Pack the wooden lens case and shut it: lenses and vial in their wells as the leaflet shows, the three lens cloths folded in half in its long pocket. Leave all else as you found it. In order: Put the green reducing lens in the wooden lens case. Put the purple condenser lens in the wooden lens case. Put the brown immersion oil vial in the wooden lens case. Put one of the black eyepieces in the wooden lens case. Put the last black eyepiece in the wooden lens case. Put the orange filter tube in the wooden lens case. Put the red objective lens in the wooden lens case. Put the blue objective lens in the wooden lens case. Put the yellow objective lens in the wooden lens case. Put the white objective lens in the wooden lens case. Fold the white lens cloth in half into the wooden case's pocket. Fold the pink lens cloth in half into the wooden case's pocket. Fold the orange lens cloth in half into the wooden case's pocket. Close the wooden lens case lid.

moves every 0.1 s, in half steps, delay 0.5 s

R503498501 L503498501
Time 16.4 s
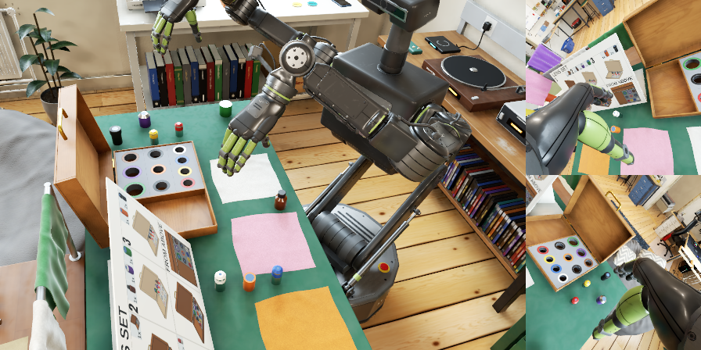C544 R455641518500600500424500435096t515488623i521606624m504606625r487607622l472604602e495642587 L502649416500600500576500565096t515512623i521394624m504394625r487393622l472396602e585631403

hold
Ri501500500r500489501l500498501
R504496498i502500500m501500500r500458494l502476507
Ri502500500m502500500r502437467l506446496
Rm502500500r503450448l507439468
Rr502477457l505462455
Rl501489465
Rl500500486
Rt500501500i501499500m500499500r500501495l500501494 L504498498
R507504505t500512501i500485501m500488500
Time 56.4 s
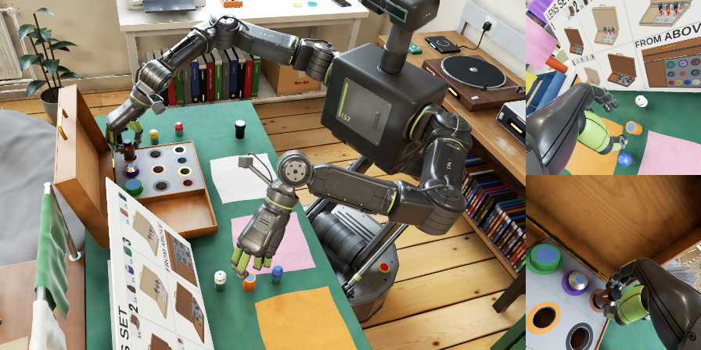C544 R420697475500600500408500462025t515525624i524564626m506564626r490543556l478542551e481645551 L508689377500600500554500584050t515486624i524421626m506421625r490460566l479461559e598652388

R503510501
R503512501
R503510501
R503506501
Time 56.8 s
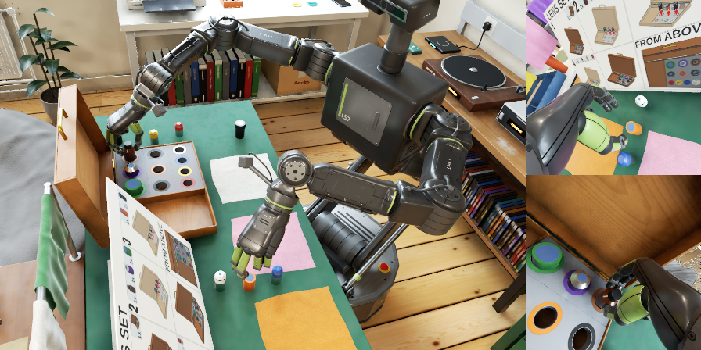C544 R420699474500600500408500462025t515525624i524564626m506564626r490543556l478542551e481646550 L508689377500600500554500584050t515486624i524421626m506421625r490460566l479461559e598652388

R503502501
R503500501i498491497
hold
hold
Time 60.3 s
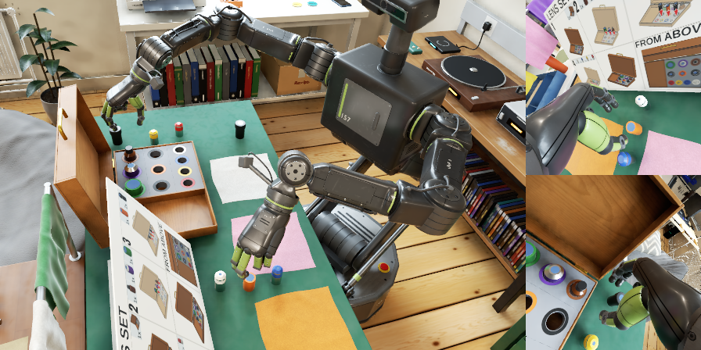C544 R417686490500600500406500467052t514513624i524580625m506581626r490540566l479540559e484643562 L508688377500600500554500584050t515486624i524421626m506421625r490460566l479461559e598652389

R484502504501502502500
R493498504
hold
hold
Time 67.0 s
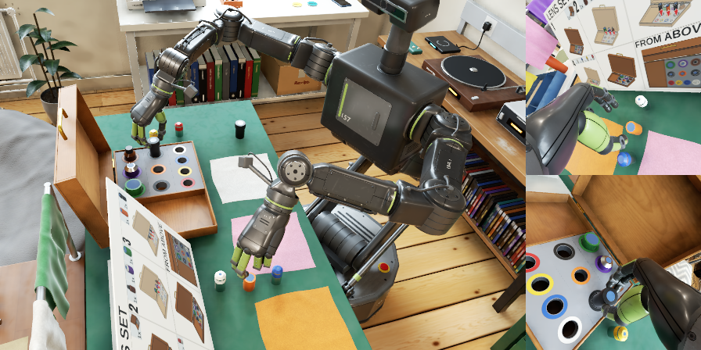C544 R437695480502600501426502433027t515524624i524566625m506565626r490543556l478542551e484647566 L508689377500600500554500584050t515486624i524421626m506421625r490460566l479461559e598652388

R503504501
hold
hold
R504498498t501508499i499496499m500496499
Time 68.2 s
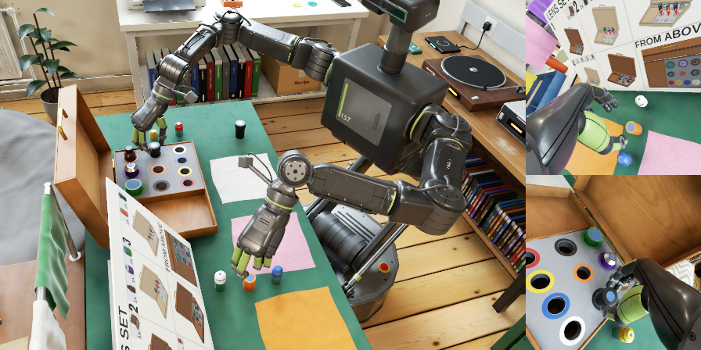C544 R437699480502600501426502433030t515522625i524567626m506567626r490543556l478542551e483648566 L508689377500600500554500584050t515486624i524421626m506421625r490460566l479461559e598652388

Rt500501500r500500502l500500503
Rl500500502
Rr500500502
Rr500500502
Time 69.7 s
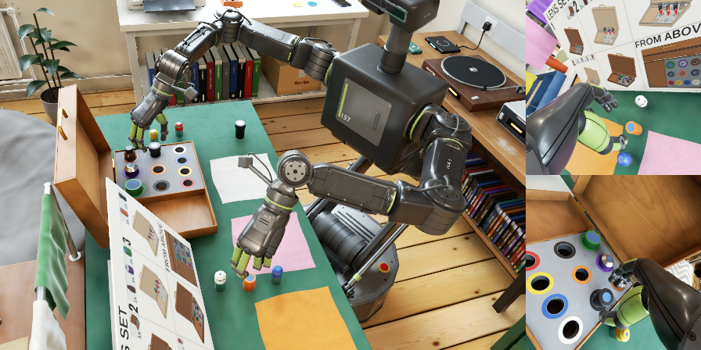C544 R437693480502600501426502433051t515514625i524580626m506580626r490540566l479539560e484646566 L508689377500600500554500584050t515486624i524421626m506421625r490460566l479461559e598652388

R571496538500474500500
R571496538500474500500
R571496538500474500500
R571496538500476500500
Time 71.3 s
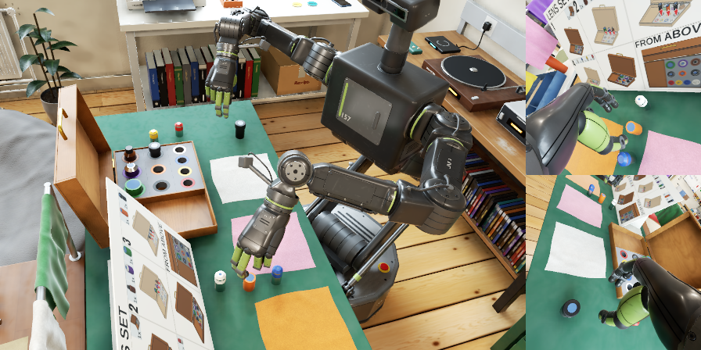C544 R490683510499600500484500401052t515514625i524580626m506580626r490540566l479539560e505661603 L508689377500600500554500584050t515486624i524421626m506421625r490460566l479461559e598652389

R504514500
R502502499
hold
hold
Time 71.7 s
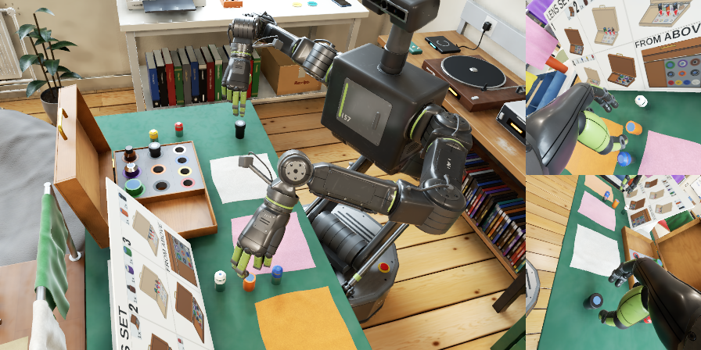C544 R498687514500600500486500401052t515514625i524580626m506580626r490540566l479539560e511667607 L508688377500600500554500584050t515486624i524421626m506421625r490460566l479461559e598652389

R501506497
R499516498
R499528498
R501536497
R502538499
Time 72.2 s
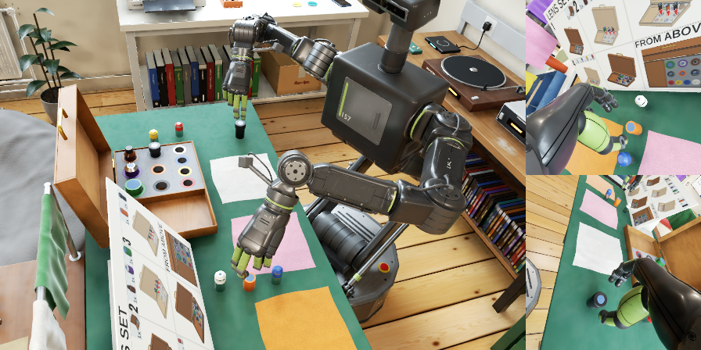C544 R498689514500600500486500401052t515514625i524580626m506580626r490540566l479539560e511668607 L508689377500600500554500584050t515486624i524421626m506421625r490460566l479461559e598652389

R502532499
R502522499
R503514501
hold
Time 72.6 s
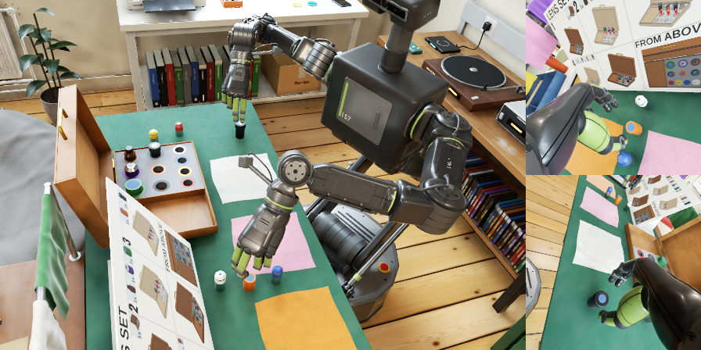C544 R497694514500600500486500401052t515514625i524580626m506580626r490540566l479539560e513668608 L508689377500600500554500584050t515486624i524421626m506421625r490460566l479461559e598652389

hold
hold
Rt500506500i500495500m500494500
hold
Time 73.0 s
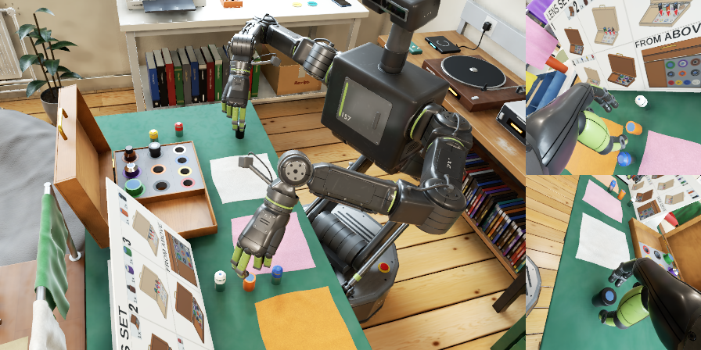C544 R497700514500600500487500401052t515514625i524580626m506580626r490540566l479539560e514669609 L508689377500600500554500584050t515486624i524421626m506421625r490460566l479461559e598652389

Ri500495500m500494500
Rt500505500i500494500m500494500
Rt500504500i500494500m500494500
Rt500505500i500494500m500494500
Rt500505500i500494500m500494500
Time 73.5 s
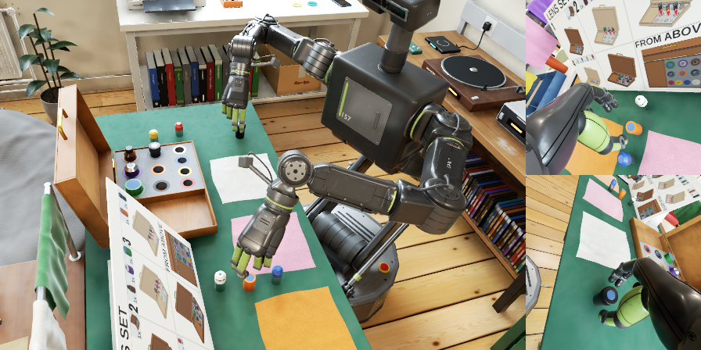C544 R497701514500600500486500401046t515516625i524578626m506577626r490540566l479539560e514669610 L508689377500600500554500584050t515486624i524421626m506421625r490460566l479461559e598652389

Rt500505500i500494500m500493500
Rt499501500i500494500m500499499
Rt500505499i499498499m500497498
Rt501512497i499496498m500495497r500500498l500500498
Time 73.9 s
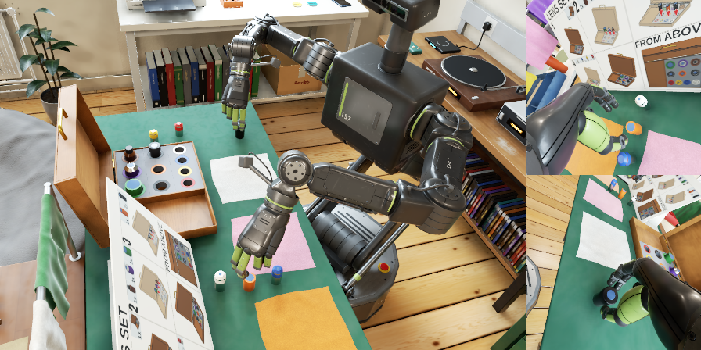C544 R497701514500600500486500401033t515522625i524570626m506569626r490540566l479539560e514669610 L508689377500600500554500584050t515486624i524421626m506421625r490460566l479461559e598652389

Rt501516496i499495498m500493498r500500497l501500497
Rt501512497i499495499m500494498r500500497
Rr500500497l501501497
Rr500500497
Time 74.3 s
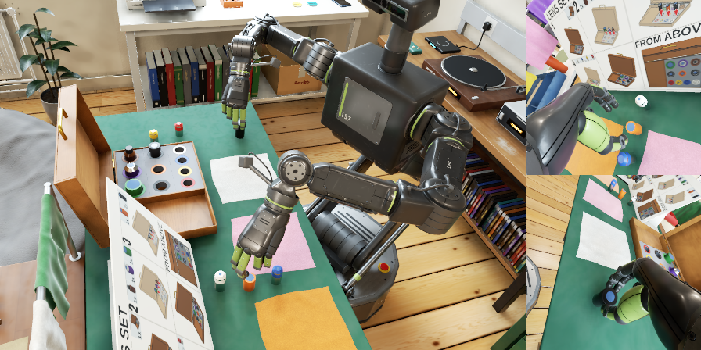C544 R497701514500600500486500401028t515523625i525565626m506566626r490540566l479539560e514669609 L508689377500600500554500584050t515486624i524421626m506421625r490460566l479461559e598652389

Ri499494498r500500497l500500498
Rt501512497r500500497l500500498
R502490499l500500498
R502476499m500493498r500501497l500501498
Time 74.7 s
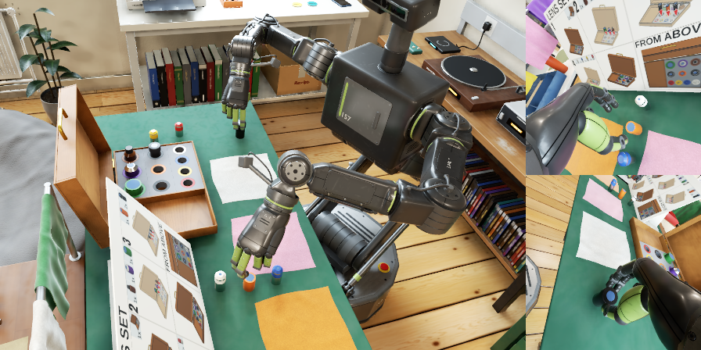C544 R497701514500600500486500401026t515525625i524566626m506566626r490540563l479540557e514669610 L508689377500600500554500584050t515486624i524421626m506421625r490460566l479461559e598652389

R501456497l500501498
R500436496
R491430484
R477438467t501514497i499494499r500501499l500501499
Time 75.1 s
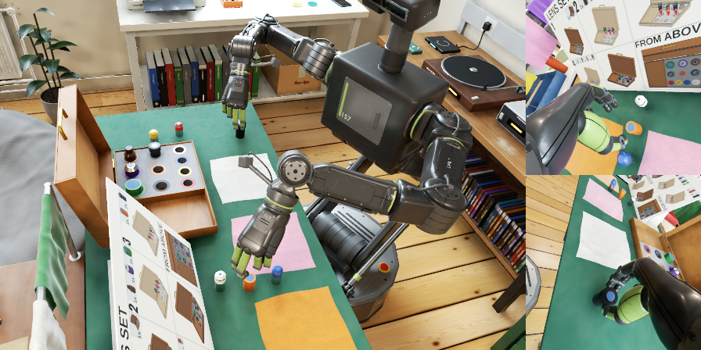C544 R497701514500600500486500401026t515525624i524566625m506566626r490540559l479540554e514669609 L508689377500600500554500584050t515486624i524421626m506421625r490460566l479461559e598652389

R464456447500502500500t501515496i499493498m499492497
R455478436500508500500r499501499
R451494431500516500500r499502499
R449498432500522500500
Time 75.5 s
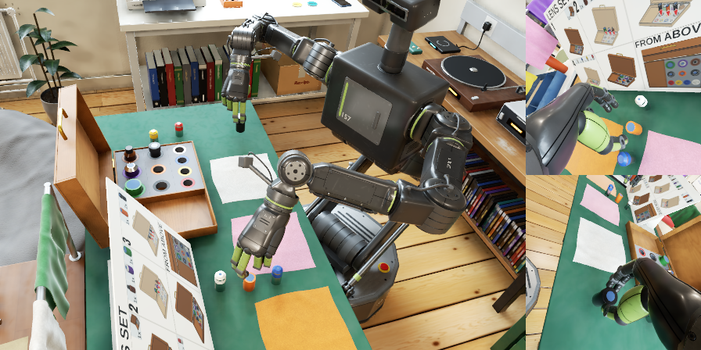C544 R497691513500600500486500401026t516525624i524566625m507566626r490541557l478541552e510666606 L508689377500600500554500584050t515486624i524421626m506421625r490460566l479461559e598652389

R449500432500526500500e461458442
R449500432500528500500e465458441
R449498432500530500500
R449498432500530500500
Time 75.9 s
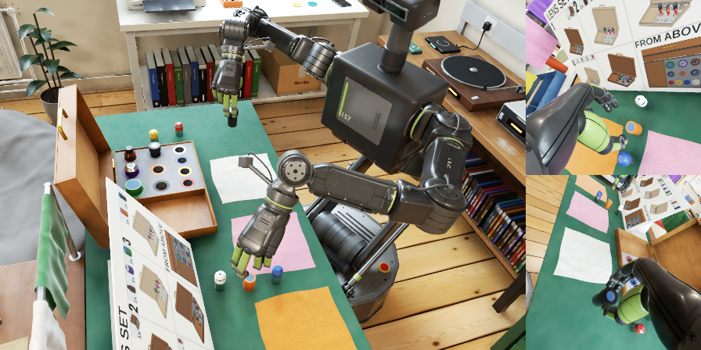C544 R488683502500600500482500402026t516525624i524566625m506566626r490542556l478542551e499656596 L508689377500600500554500584050t515486624i524421626m506421625r490460566l479461559e598652389

R449498432500528500500
R449498432500528500500
R449500432501528502500e480470422
R449500432501528502500e483474420
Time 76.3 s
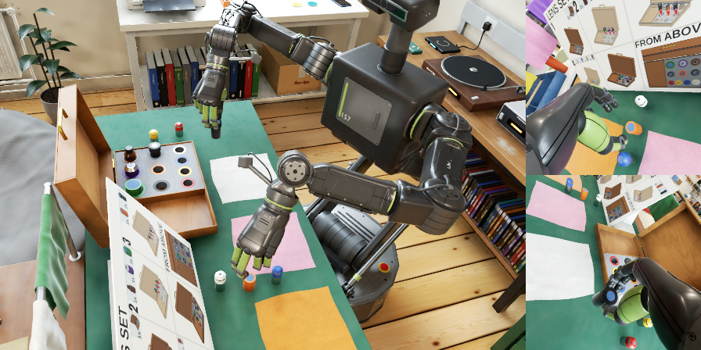C544 R477683487502600501464501407026t516525624i524566625m506566626r490543556l478542551e491647582 L508689377500600500554500584050t515486624i524421626m506421625r490460566l479461559e598652389

R449498432500528500500e488478420
R447498433500528500500e491482414
R447502433501524502500
R448510435501516502500
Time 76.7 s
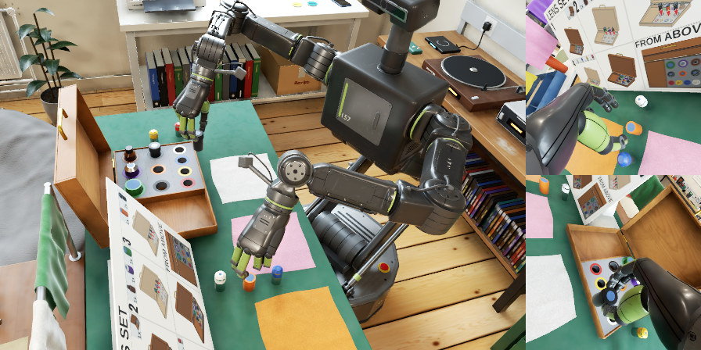C544 R466683473503600501445502416026t516525624i524566625m506566626r490543556l478542551e485641566 L508689377500600500554500584050t515486624i524421626m506421625r490460566l479461559e598652389

R460522449500508500500
R477538471498504501500
R491542491
R496532502
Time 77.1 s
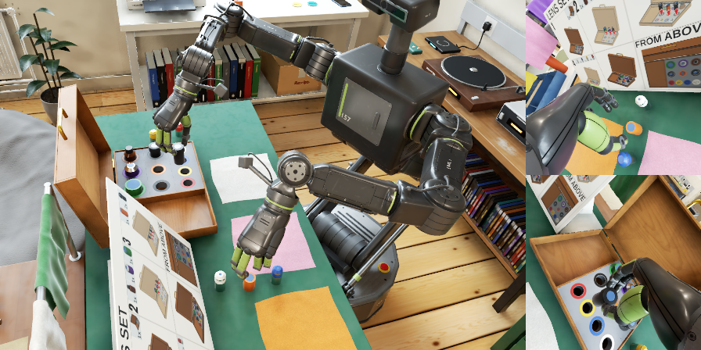C544 R454683458504600501430503429026t516525624i524566625m506566626r490543556l478542551e483637548 L508689377500600500554500584050t515486624i524421626m506421625r490460566l479461559e598652388

R499518503
hold
hold
hold
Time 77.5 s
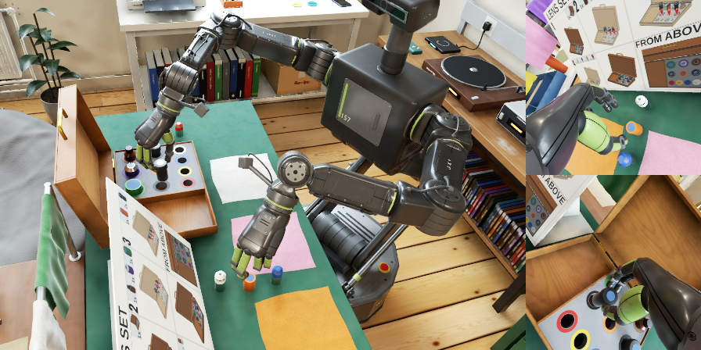C544 R447689448504600501426504433026t516525624i524566625m506566626r490543556l478542551e482641539 L508689377500600500554500584050t515486624i524421626m506421625r490460566l479461559e598652388

hold
R502498499501500502500
R502500499504500503500
R502502499504500503500t500515496i499492498
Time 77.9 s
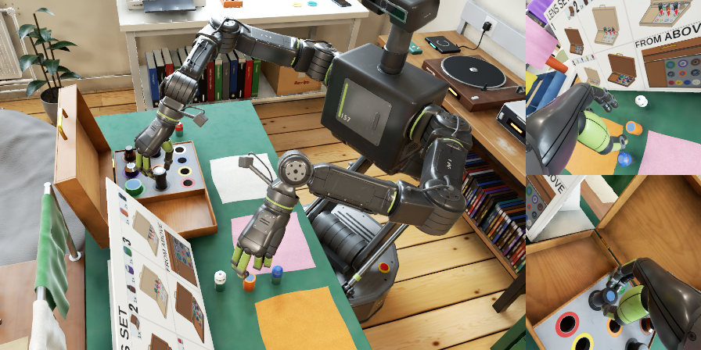C544 R447693448504600501426503433026t516525624i524566625m506566626r490543556l478542551e482642539 L508689377500600500554500584050t515486624i524421626m506421625r490460566l479461559e598652388

R500504500
R501508502
R501510502e501498497
R503510501
R503508501
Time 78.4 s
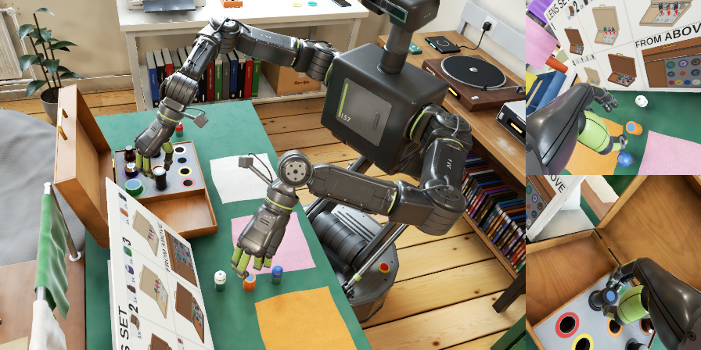C544 R447693448503600502426503433026t516525624i524566625m506566626r490543556l478542551e482642538 L508689377500600500554500584050t515486624i524421626m506421625r490460566l479461559e598652388

R503510501
R501510502
hold
R503500501
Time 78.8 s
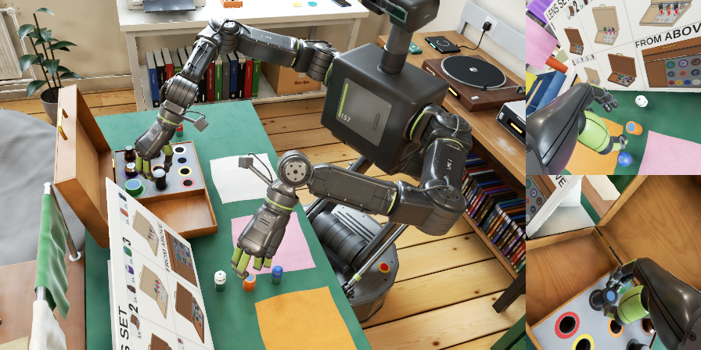C544 R446696448502600502426503433026t515525624i524566625m506566626r490543556l478542551e482642538 L508689377500600500554500584050t515486624i524421626m506421625r490460566l479461559e598652388

R503498501
hold
hold
hold
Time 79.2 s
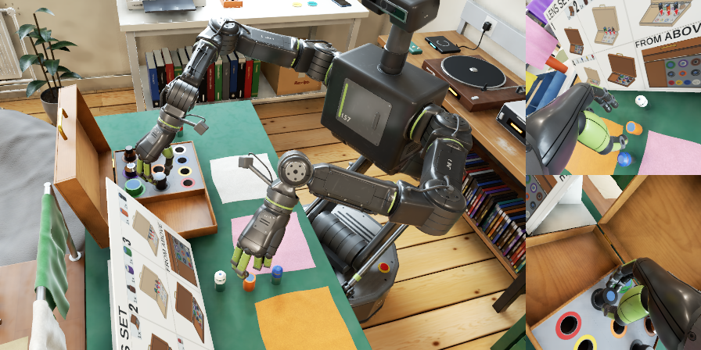C544 R446698448502600503426503433026t515525624i524566625m506566626r490543556l478542551e482643538 L508689377500600500554500584050t515486624i524421626m506421625r490460566l479461559e598652388

hold
Rt500507499i499496499m500496499
Rt501500500i500499500m500499500
Rt500498500i500502500m500502500
Rt500496500i500505500m500504500
Rt500491500i500511500m500512500r500499502l500499501
Rr501497503l501498505
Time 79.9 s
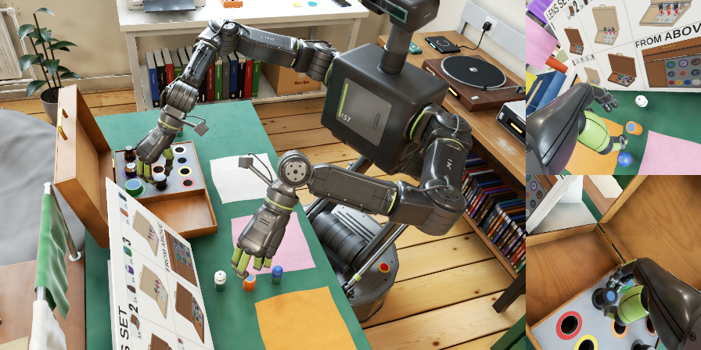C544 R446699448502600502426503433026t515525624i524566625m506566626r490543556l478542551e482643538 L508689377500600500554500584050t515486624i524421626m506421625r490460566l479461559e598652388

Rt500496500m500507499r500499505l500499503
Ri499501500m500501499r500499503l501498505
Rr500501505l501499504
Rr500499505
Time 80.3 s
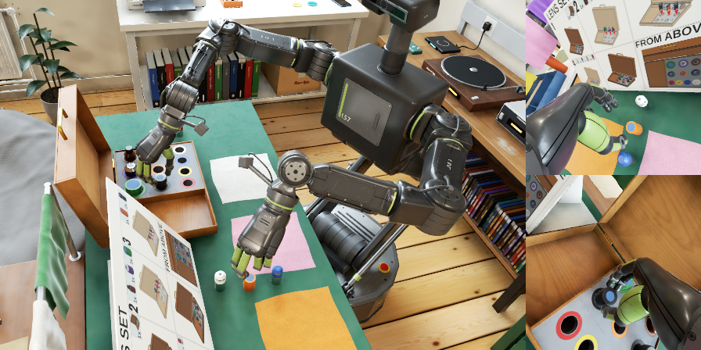C544 R446698448502600502426503433037t515520625i524572625m506571626r490543556l478542551e482643538 L508689377500600500554500584050t515486624i524421626m506421625r490460566l479461559e598652388

Rr500499504l500500502
Rr500500502
Rr500500501l500500501
Rr500500501
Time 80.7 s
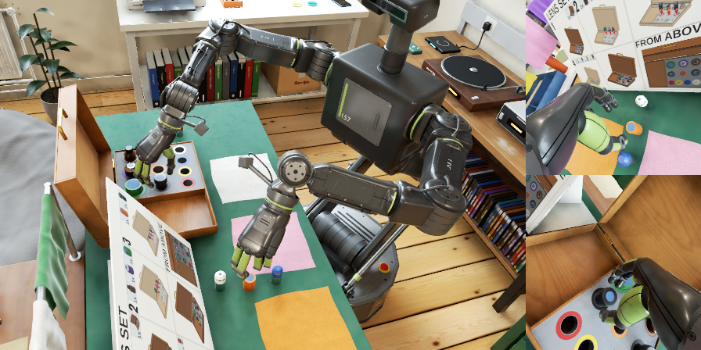C544 R446698448502600502426503433047t515516625i524577625m506577625r490541561l479539557e482643538 L508689377500600500554500584050t515486624i524421626m506421625r490460566l479461559e598652388

hold
R503490501t500504500i500498500m500499500 L501500502
R503478501t500508499i500496500m500497500r500500498l500500498 L501506502
R501458502500498500500t500501500i500499500m500499500r499500500l501500500 L501516502
R502440504500496500500i500501500r500500501 L504524503
R508436518498490501500r500500501l500500501 L504528503
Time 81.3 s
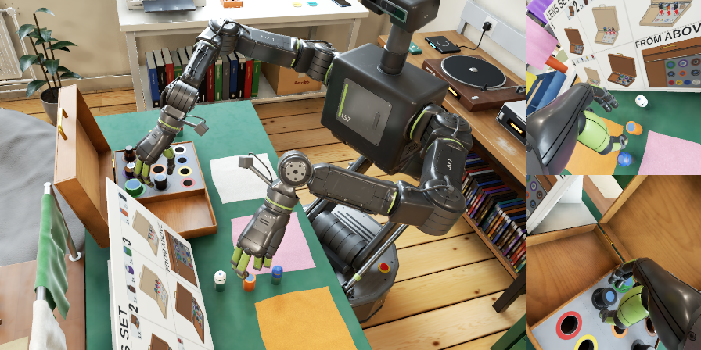C544 R446699448502600502426503433047t515516625i523577625m506577625r490540566l478539559e482643538 L508689377500600500554500584050t515486624i524421626m506421625r490460566l479461559e598652388

R519448542498480501500 L502532504
R525466562498474501500e503494571 L502534504
R528482571496474502500 L501532502
R527494570496476502500 L501530502
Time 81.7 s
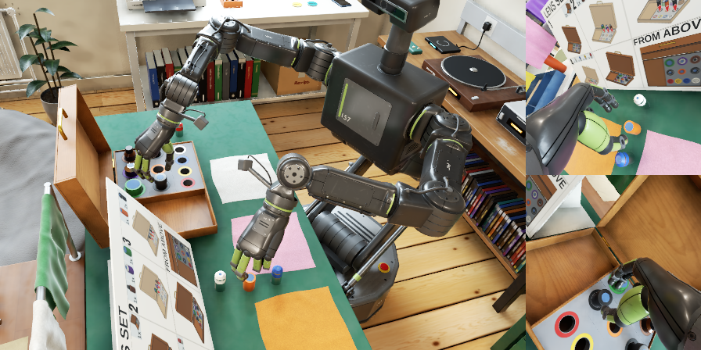C544 R446691448502600502427503432042t515519624i523575625m506576625r490540566l479539559e482640539 L508692377500600500554500584050t515486624i524421626m506421625r490460566l479461559e598654388

R524498560498478501500 L503528501
R520498544500482500500 L502518499
R515498531500488500500 L502512499
R510498518500494500500 L502506499
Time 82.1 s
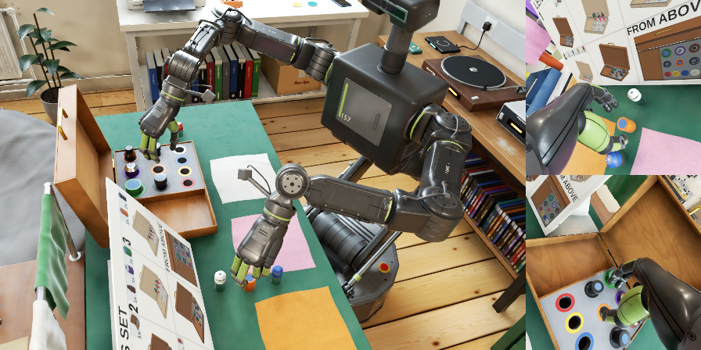C544 R451683460501600501439501421043t515518625i523576625m506576625r490540566l478539559e483639553 L508699378500600500555500584050t515486624i524421626m506421625r490460566l479461559e598657388

R505496509
hold
hold
L503498501
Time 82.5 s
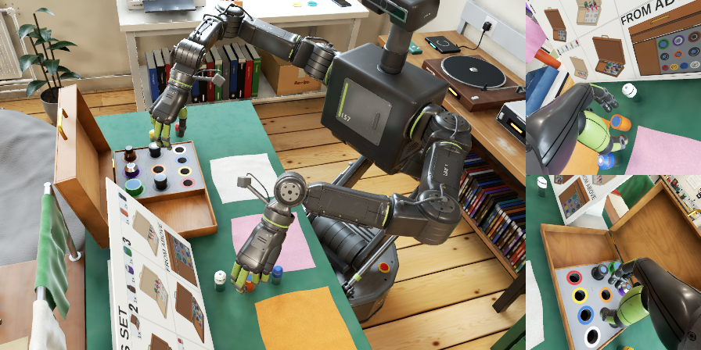C544 R455684470500600500450500413043t515518625i523576625m506576625r490540566l478539559e484643565 L508704378500600500554500584050t515486624i524421626m506421625r490460566l479461559e598660388

hold
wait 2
L504498500
hold
hold
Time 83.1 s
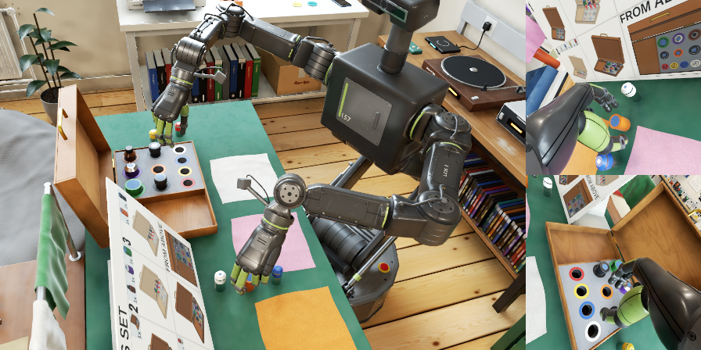C544 R455683471500600500451500413043t515518625i523576625m506576625r490540566l478539559e484643566 L508705378500600500554500584050t515486624i524421626m506421625r490460566l479461559e598660388

hold
Lt500495500i500505500m500505500
hold
L502498499t500495500i500506500m500505500
Lt500496500i500506500m500505500
Lt500496500i500506500m500505500
Lt500496500i500506500m500505500
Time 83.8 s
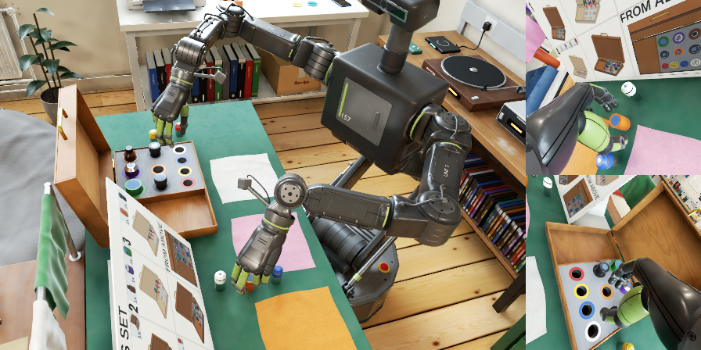C544 R455683471500600500451500413043t515518625i523576625m506576625r490540566l478539559e485643566 L508705378500600500554500584048t515485624i524422626m506422625r490460566l479461559e599660387

Lt500496500i500506500m500505500
Lt500496500i500506500m500505500
Lt500496500i500506500m500505500
Lt500495500i500506500m500505500
